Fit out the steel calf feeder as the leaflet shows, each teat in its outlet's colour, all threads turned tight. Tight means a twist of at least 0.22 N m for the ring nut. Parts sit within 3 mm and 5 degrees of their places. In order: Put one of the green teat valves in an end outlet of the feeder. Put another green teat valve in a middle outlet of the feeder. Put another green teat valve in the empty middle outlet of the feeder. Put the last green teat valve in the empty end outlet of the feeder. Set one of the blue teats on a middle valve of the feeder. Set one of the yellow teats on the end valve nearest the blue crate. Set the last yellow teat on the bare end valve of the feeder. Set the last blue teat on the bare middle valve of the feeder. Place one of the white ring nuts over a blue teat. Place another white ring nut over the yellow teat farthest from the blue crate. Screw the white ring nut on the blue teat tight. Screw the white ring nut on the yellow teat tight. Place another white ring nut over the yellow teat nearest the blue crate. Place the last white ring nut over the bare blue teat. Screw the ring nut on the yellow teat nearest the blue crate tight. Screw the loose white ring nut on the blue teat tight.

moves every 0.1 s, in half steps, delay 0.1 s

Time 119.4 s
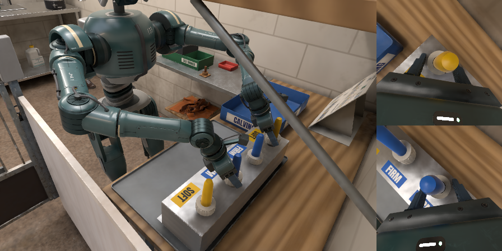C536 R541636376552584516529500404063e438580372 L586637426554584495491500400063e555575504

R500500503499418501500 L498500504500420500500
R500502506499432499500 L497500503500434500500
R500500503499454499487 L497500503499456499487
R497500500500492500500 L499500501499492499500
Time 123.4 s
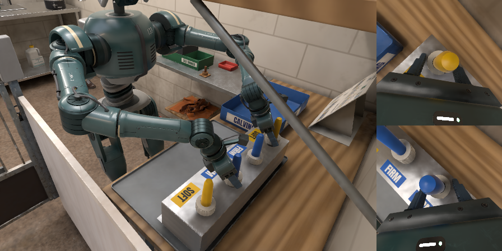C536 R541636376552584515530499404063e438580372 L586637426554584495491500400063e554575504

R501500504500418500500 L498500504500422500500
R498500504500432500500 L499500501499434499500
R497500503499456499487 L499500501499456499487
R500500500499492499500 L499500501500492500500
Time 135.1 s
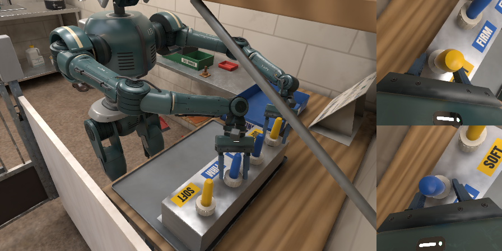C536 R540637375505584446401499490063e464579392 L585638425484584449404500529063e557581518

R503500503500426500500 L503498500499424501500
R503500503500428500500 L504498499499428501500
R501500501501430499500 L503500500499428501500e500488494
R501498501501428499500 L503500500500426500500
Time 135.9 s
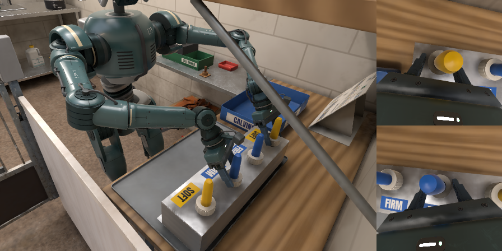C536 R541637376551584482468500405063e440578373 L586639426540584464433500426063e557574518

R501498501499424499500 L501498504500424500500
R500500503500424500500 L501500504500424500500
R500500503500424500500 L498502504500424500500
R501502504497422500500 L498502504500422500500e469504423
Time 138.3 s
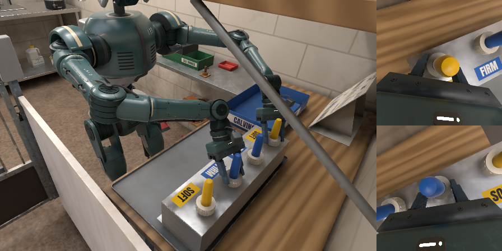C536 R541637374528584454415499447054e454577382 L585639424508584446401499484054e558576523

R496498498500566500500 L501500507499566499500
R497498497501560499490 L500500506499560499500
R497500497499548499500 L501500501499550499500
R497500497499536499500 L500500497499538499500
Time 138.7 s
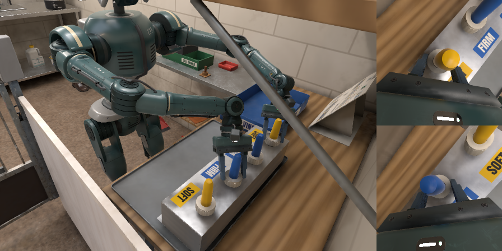C536 R540637375505584447401499489055e464579392 L584638426485584448404499527054e557581519

R497500500500526500500 L500500500499530499500
R499500499500522500504 L501500501499524499500
R497500500500520500500 L503500503500520497500
R497500500500518500500 L503500503500516497500
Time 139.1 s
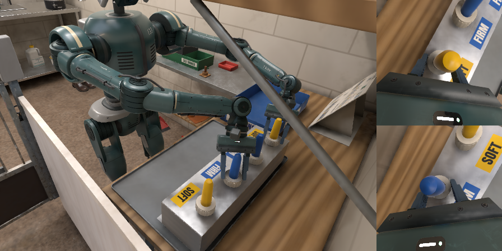C536 R540637375496584446400500506054e468579397 L584638425475584451410499544054e556582513

L503500503500514497500
hold
hold
R500498500500504500514 L503498503499508499514
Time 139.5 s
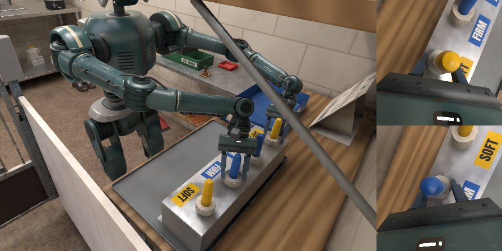C536 R540637375493584446401500512054e469580399 L584638425473584453413499549054e556582511

hold
R500496500 L501496501500506500500
R500496503 L500494500
R500494500 L500494500
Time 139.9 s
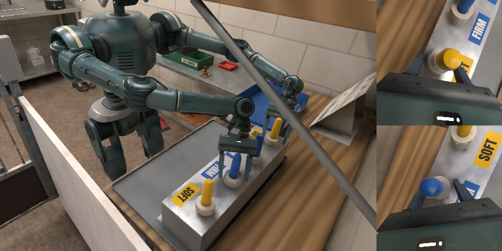C536 R540636375492584447401500513068e469579400 L585638425472584453414500551068e556582511

R500492500 L500492500
R500482503 L502482506
R501470507 L506468510
R502446511 L510444520500498500500
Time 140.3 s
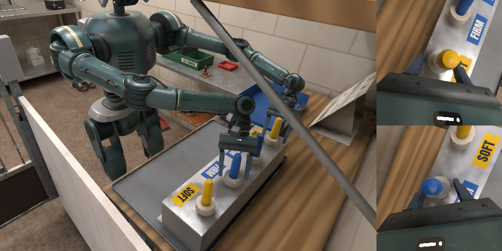C536 R540634375492584447401500514068e469578399 L585636426472584454414500552068e556581511

R500424516 L511426530501496499500
R490410516501496501500 L500426540504486499500
R475414511501488501500 L483444544506474500500
R451440498504478502500 L470464542507466499500
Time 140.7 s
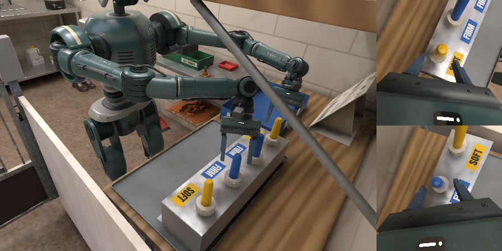C536 R539619378493584447401499512068e469570398 L586622432475585454412500547068e558574519

R428470488507470502500 L465476539507464499500
R418490482508466503500 L464484537508464501500e494476566
R416498481508464503500 L464486537508464501500e492474558
R418498482508464503500 L464486540508464501500
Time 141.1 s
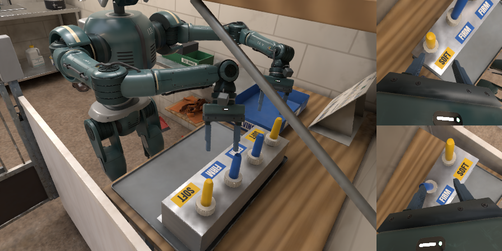C536 R526610376503586449400498492068e453565381 L579616441488588453403499523068e558569536

R418498482508466503500 L464486540508464501500
R418496482508466503500 L464484537507464499500
R418498482508466503500 L464486537508464501500
R418496482508466503500 L464484540508464501500
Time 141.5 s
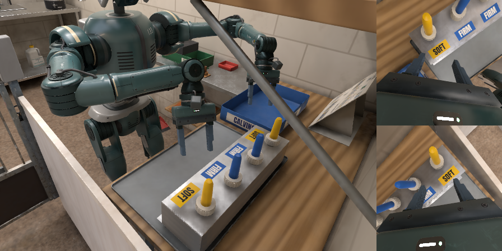C536 R508609372514589457406498466068e431566368 L571613449501590457400499496068e555565546

R419496484508464503500 L465486539508464501500
R420496485508466503500 L472488532506472500500
R426496485507470505500 L480492523506480500500
R445498490505478503500 L491496511503488500500
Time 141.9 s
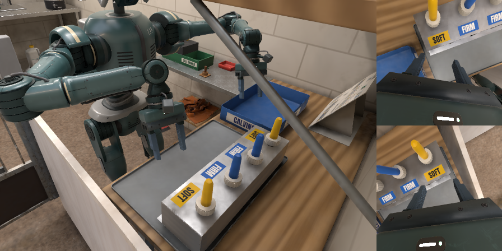C536 R491608369522592467418499443068e408567364 L564610457511592463404500472068e553563552

R466500492504484502500 L497500503
R485500495
hold
hold
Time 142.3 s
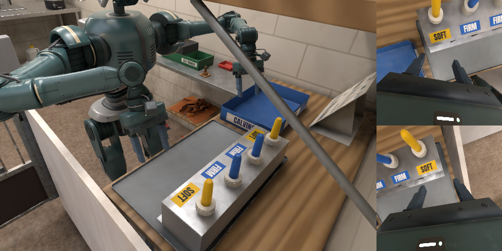C536 R482608367525593472426500433068e396568364 L563609459513593465406500466068e553563553

R500500500
hold
hold
hold
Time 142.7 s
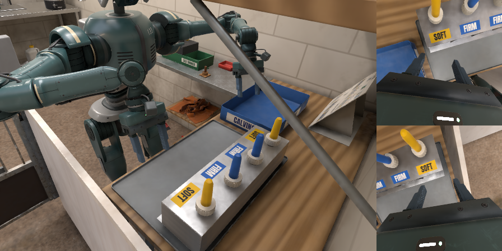C536 R482608367524593472426500433068e397568364 L563609459513593465406500467068e553563553

hold
hold
hold
hold
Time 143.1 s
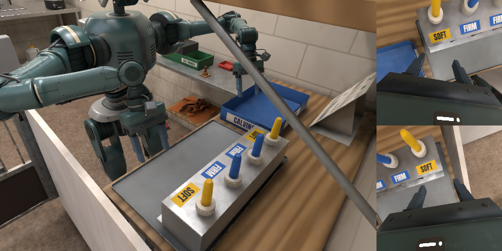C536 R482608367524593472426499433068e397568364 L563609459513593465406500467068e553563553

done
